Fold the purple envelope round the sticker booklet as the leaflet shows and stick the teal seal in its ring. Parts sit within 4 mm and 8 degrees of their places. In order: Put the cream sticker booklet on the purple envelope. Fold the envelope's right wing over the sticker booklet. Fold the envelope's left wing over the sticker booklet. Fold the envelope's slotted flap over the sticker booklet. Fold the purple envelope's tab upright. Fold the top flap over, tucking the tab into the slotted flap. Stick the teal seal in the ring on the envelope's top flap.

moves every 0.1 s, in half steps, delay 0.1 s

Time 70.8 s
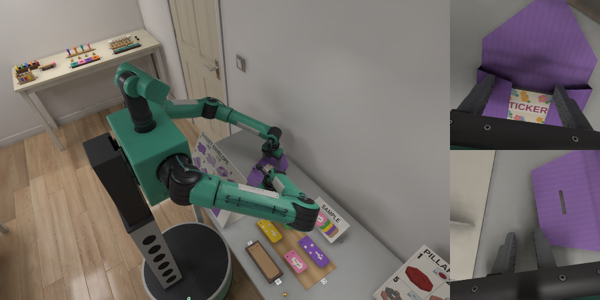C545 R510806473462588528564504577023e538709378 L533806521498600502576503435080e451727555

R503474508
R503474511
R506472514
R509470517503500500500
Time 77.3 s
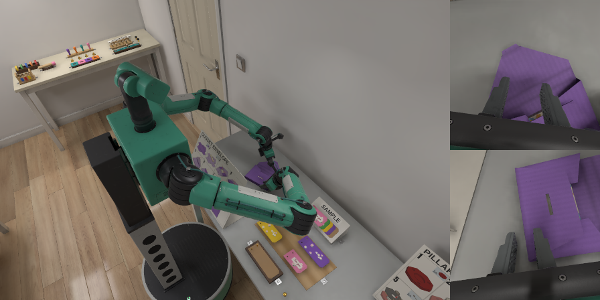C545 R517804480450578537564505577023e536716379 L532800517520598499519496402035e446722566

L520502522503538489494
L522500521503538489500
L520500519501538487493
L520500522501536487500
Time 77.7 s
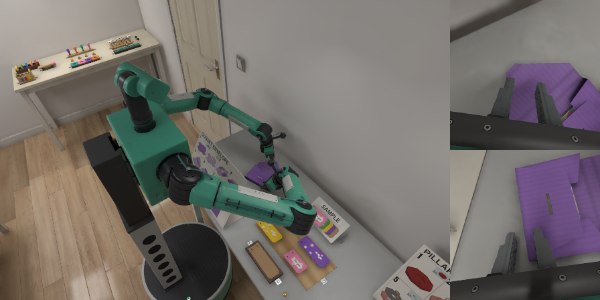C545 R518804481450578537564505577023e536716379 L536800521527596494491497400022e444721568

L519502521503536489494
L522502521503538489500
L520502519501538487500
L520502519501538487500
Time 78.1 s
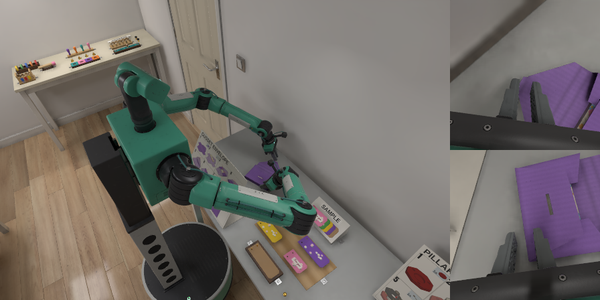C545 R518804481450578537564505577023e536716379 L541801525532594487464500407016e443722569

L517504519502538486500
L516508518504536487500
L515514517503534489500
L510520510501522493500
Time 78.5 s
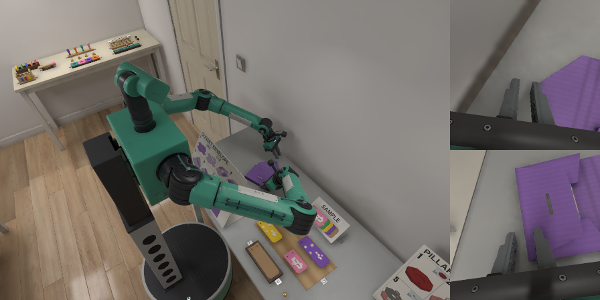C545 R518804481450578537564505577023e536716379 L545802529536591480441506419016e441723570

L502526504
L500520500
L499516501
L499514501
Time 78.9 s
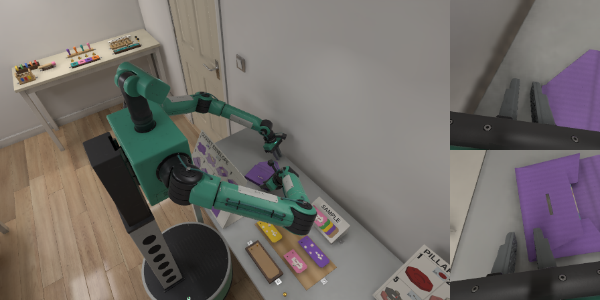C545 R518804481450578537564505577023e536716379 L546807530536590478436507423016e441726568

L497512500
L497506500
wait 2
L491504495
L486504489
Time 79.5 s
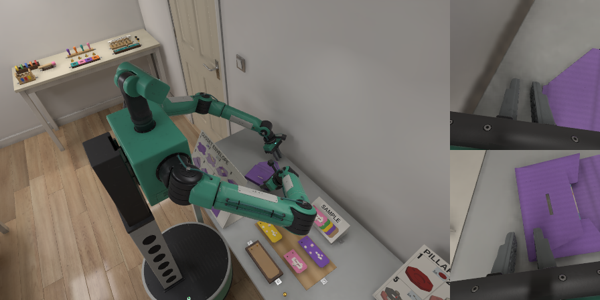C545 R518804481450578537564504577024e536716379 L546808530537590478436507423016e442727567

L486502489
L491500492
L496494496
L496486496
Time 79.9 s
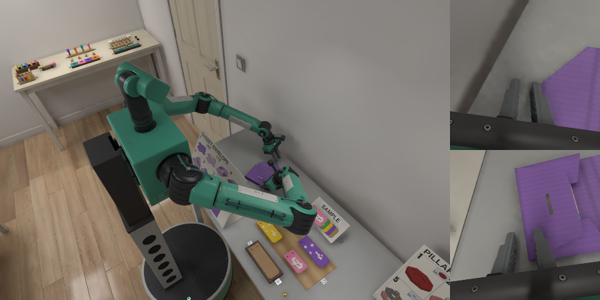C545 R518804481450578537564504577023e536716379 L544808529537590478436507423015e441727568

L494478494
L493476493499498501500
L493474490
L491472489499500501500
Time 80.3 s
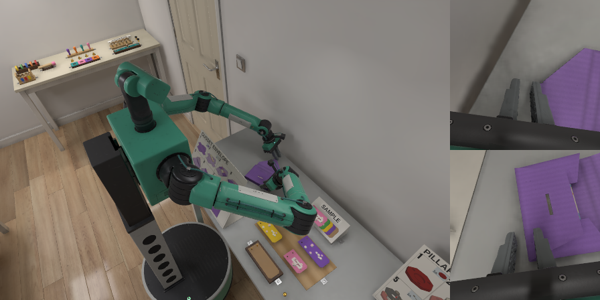C545 R518804481450578537564505577023e536716379 L544805529537590478437508423015e440725569

L490472488
L488474486
L487476482
L485478481
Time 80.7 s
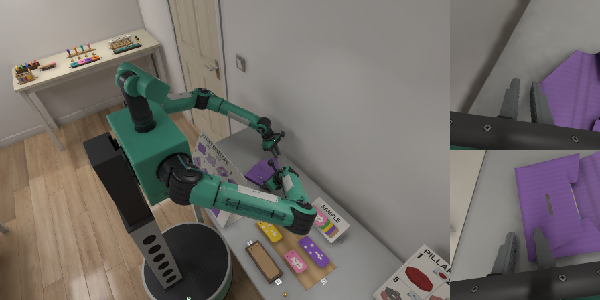C545 R518804481450578537564505577023e536716379 L543799527537590479437508423015e440722572

L485482481
L490488488
L507502507
L519516524496500502508
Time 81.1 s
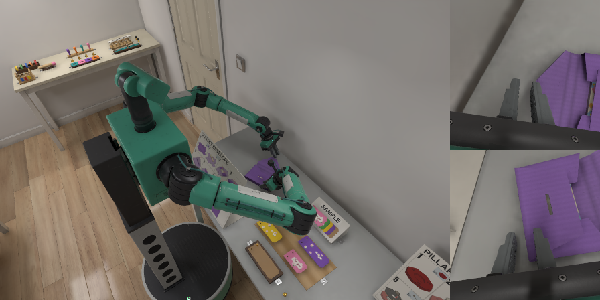C545 R518804481450578537564504577024e536716379 L540795524537591479437507423016e439721573

L509528511485500507500
L488532489473500513500
L483536481471500516500
L487536490476500516500
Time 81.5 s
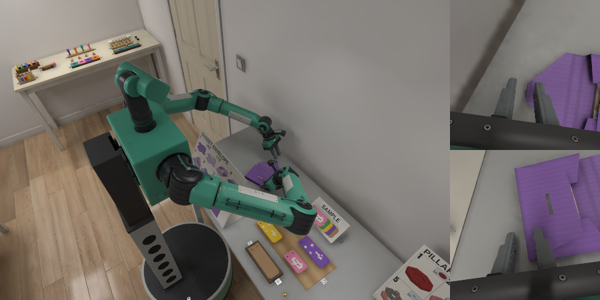C545 R518804481450578537564504577024e536716379 L542801525532590469437496423024e440725570

L494530494485500510500
L496518496
L493508493
L491502492503500497500
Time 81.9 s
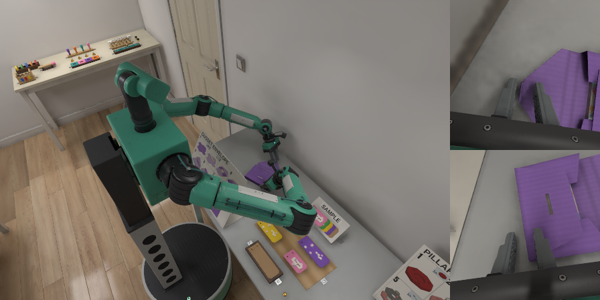C545 R518804481450578537564504577023e536716379 L540807524525588459437482424024e440731566

L491502492512500490500
L494502497524500481500e495478520
L494500497529500478500
L494500494525500480500
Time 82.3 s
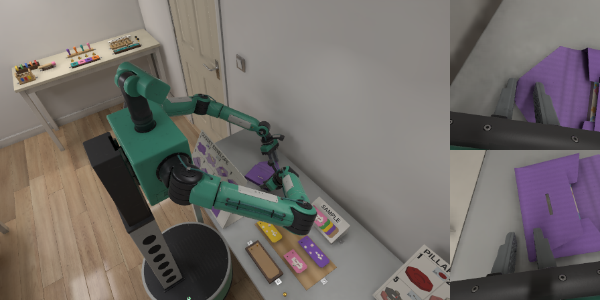C545 R518804481450578537564504577024e536716379 L539807522531589466437493423024e438729569

L494500494
L494498492499500501500
L493498493492500509500
L491500492488500510500
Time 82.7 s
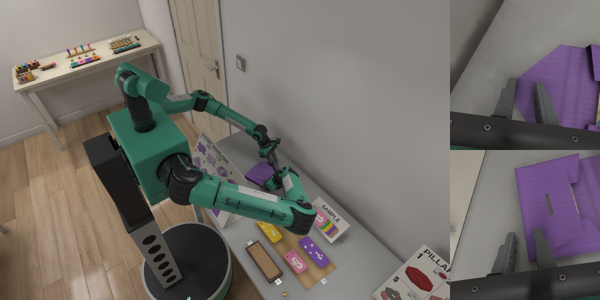C545 R518804481450578537564504577023e536716379 L539807522539589476437507423024e438726571

L491502492488500510500
L493504493489500509500
L496502496492502506500
hold
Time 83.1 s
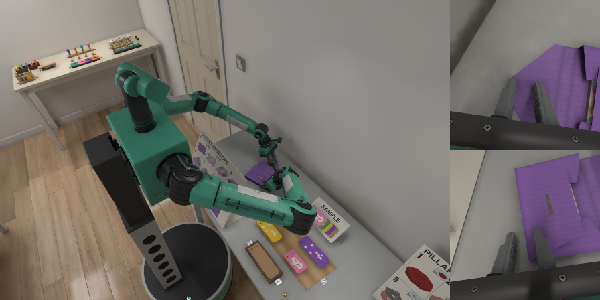C545 R518804481450578537564504577024e536716379 L537807520533589469437497423024e438727570

L501498501497500503500
L504494507497500503500
L510494512493500504500
L510498515490500507500
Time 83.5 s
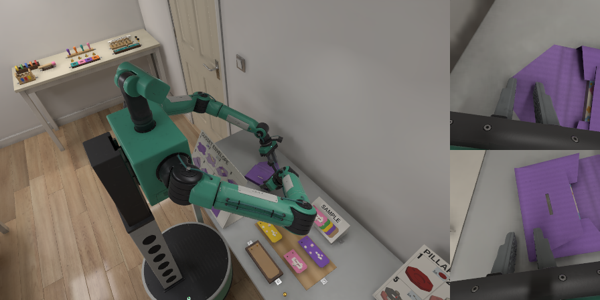C545 R518804481450578538564504577024e536716379 L538807520531589467436493423024e438728570

L506500511
L502498504
hold
hold
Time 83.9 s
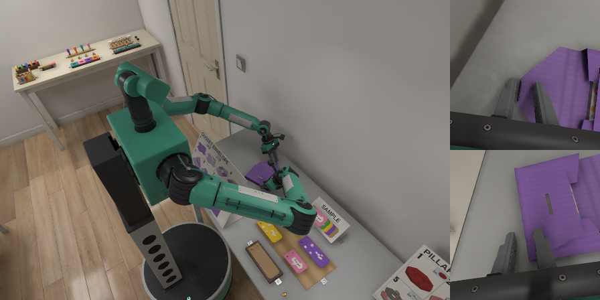C545 R518804481450578538564504577024e536716379 L539807523528588463437488423024e439729568

hold
hold
hold
L497500500
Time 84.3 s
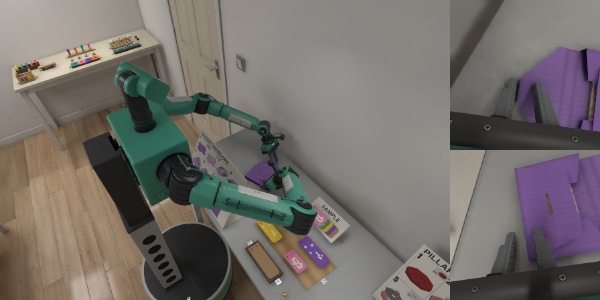C545 R518804481450578538564504577024e536716379 L539807523528588463437488423024e439729568

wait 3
L496502502
L494504500500498500500
L493504496
L493498493
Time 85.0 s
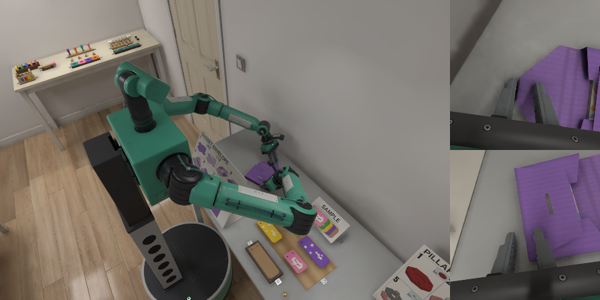C545 R518804481450578538564504577024e536716379 L539807523528589463437488423024e439729569

L493490493
L493482493
L493476493
L491474492
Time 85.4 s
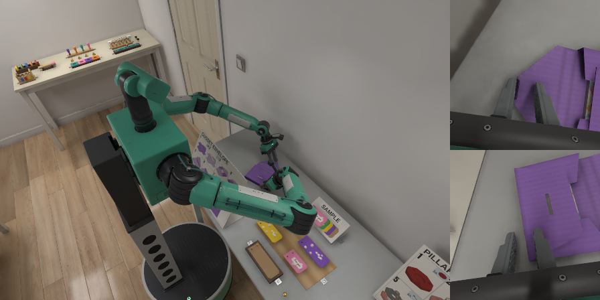C545 R518804481450578537564504577023e536716379 L538806522529589464438489423024e438728570

L491472489
L490474488
L488474486
L488476486
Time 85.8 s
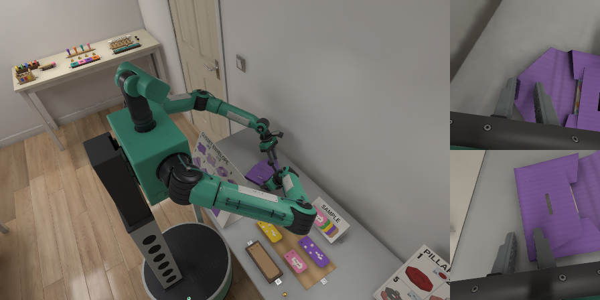C545 R518804481450578537564504577024e536716379 L537800521529589464438489423024e438725572

L488476483
L488480486
L500486500
L513498515499500501506
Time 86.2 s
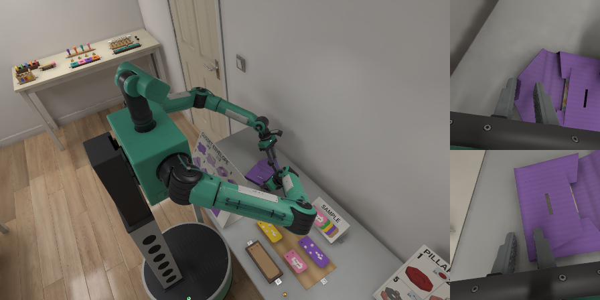C545 R518804481450578537564504577024e536716379 L535796518529589464438489423024e437723574

L519518524
L516538521
L507550513
L500548503
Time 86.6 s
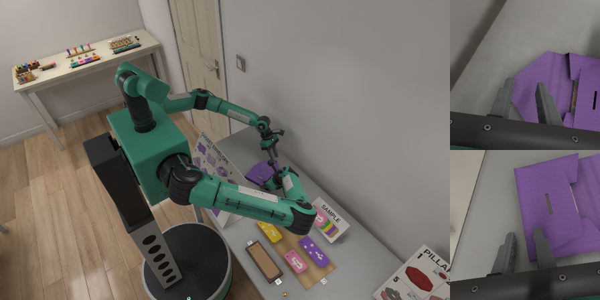C545 R518804481450578538564504577024e536716379 L538799522528589463438487423030e438725572

L496536499497500500500
L496520499
L494508494
L491500492
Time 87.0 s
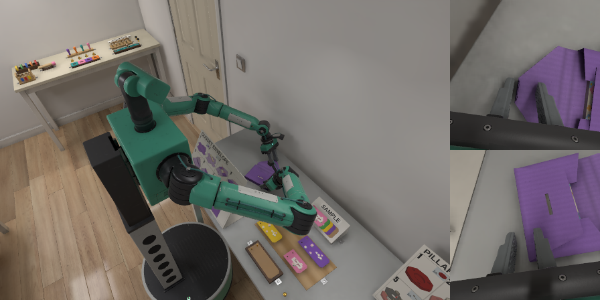C545 R518804481450578538564504577024e536716379 L538807522528588462438486423030e438729569

L493492493
L494486494501500499500
L494480494506500497500
L493476493507502496500
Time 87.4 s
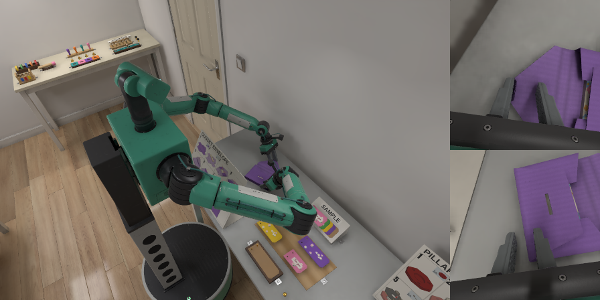C545 R518804481450578538564504577024e536716379 L538806521529588463438487423030e438728570

L490474490508502494500
L488476486510500493500
L484476482508500491500
L478478476506500494493e495480514
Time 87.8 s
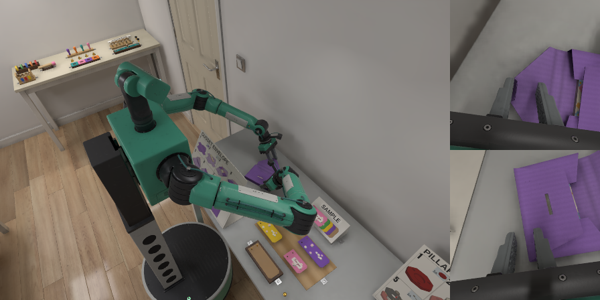C545 R518804481450578537564504577024e536716379 L536801520533589468437496422031e437724573

L473482477503502497500
L466490478500502500493
L462496491499500499500
L453508500497500497494
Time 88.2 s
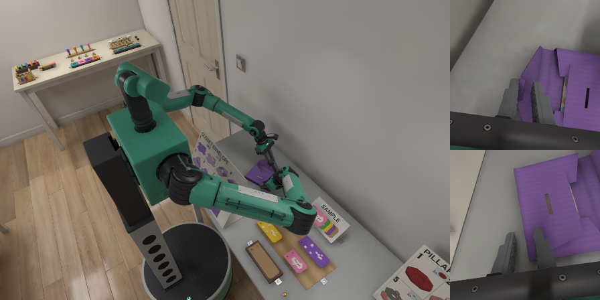C545 R518804481450578538564504577024e536716379 L532797516536589471437500422018e435721576

L451522508496500496500
L456528511496500496500
L473520508
hold
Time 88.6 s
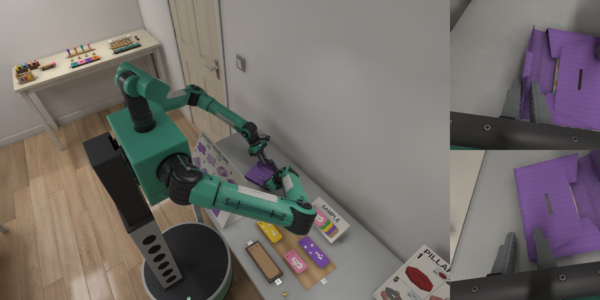C545 R518804481450578538564504577024e536716379 L523801517539587469437500422012e427723581

hold
hold
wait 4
L497498500
L496500502499496499488
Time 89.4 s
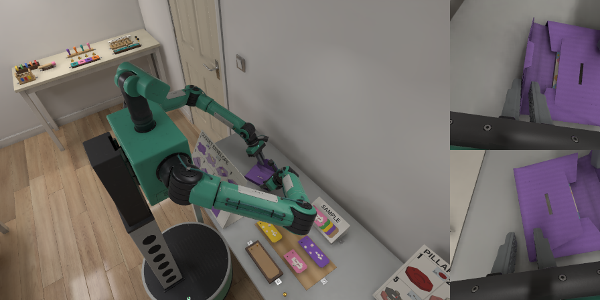C545 R518804481450578538564504577024e536716379 L522802517539587469437500422012e426724582

L496500502
hold
L497500500500500500500
L497498500
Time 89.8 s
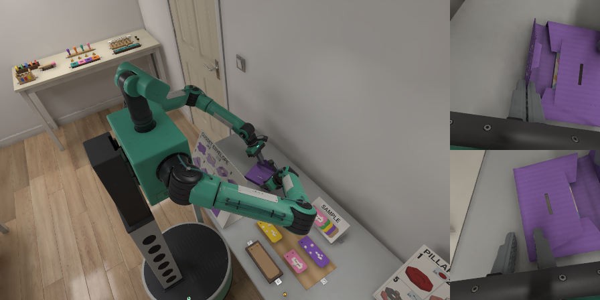C545 R518804481450578538564504577024e536716379 L521802517540587469439500421000e426724582

L496492499
L494484494
L490480490
L488482486
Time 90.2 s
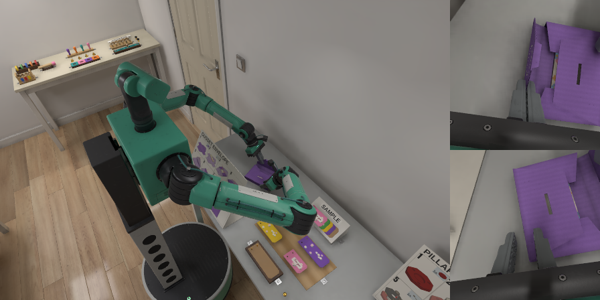C545 R518804481450578538564504577024e536716379 L521800517540587469439500421000e425724582

L485488483
L485494481
hold
L494500492499502501540
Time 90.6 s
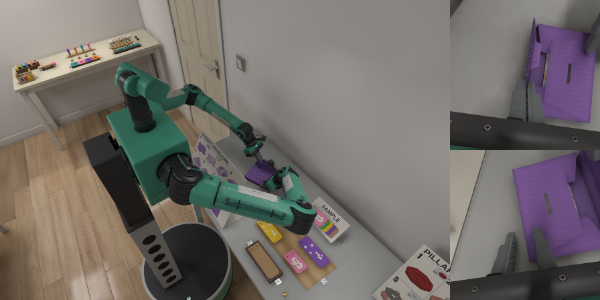C545 R518804481450578537564504577024e536716379 L519798514540587470439501421000e425723583

L497500494499502501540
L497500497499500501529
hold
L499498499
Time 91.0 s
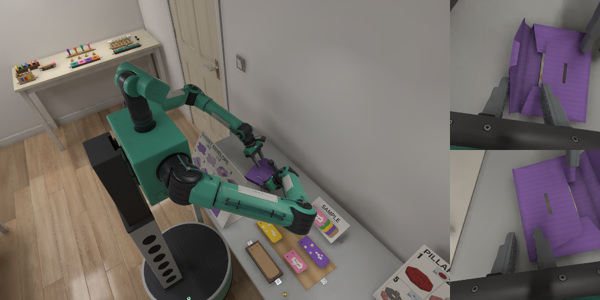C545 R518804481450578538564504577024e536716379 L518798513540587469439500421042e425723583

L491496492497500503500
L483492483493502504500
R496508496 L478494479492500506500
R496506496 L478498476493500504500e500500500
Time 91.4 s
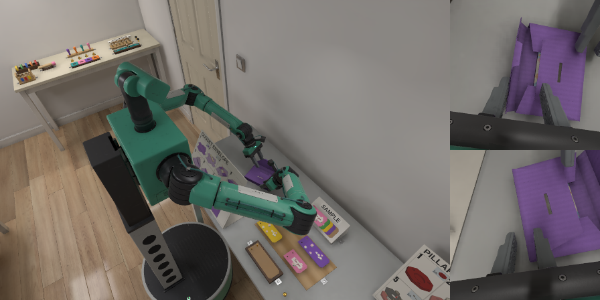C545 R518804481450578538564504577024e536716379 L516797512538587467439497421042e424723583

R494504494 L480504475493500507500
L482508478493500507500
R494506494 L485512483
L488514486
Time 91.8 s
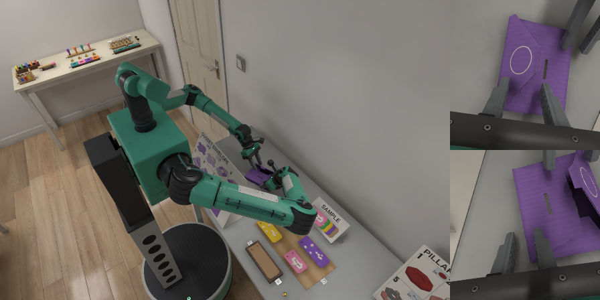C545 R517804481450578538564504576024e536715379 L513798507534586463439490421042e424724583

L490516490
L494516494
hold
hold
